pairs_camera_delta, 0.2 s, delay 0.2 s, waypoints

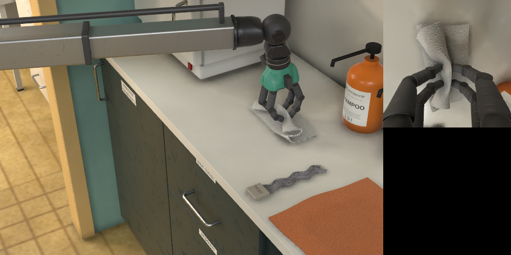R 237 -41 1668, 15 78 60, 90 -35 24, 17, tips 18 -16 146, 18 17 145, -18 15 146, -18 -15 145. Camera 1855, -4 -82 -57

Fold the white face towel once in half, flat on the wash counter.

position x=+26 y=-13 z=+5 rotation rx=+2.8 ry=+3.9 rz=-5.8 grip=+31 thumb thumb_x=+0 thumb_y=-16 thumb_z=+0 index index_x=+0 index_y=+16 index_z=+1 middle middle_x=+0 middle_y=+18 middle_z=+0 ring ring_x=+0 ring_y=-17 ring_z=+1
